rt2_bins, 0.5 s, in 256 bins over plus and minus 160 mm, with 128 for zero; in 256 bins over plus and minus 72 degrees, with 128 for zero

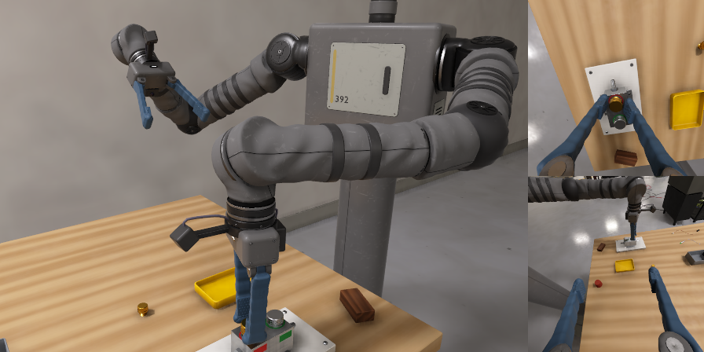R 427 -290 298, 22 78 -58, 97 -26 1, 124. L 658 75 77, 0 0 -100, -60 -80 0, 31. Camera 1063 367 466, -79 -53 -32, -56 83 2

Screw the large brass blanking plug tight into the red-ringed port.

0 128 128 128 128 128 128 0 128 128 128 128 128 122 255
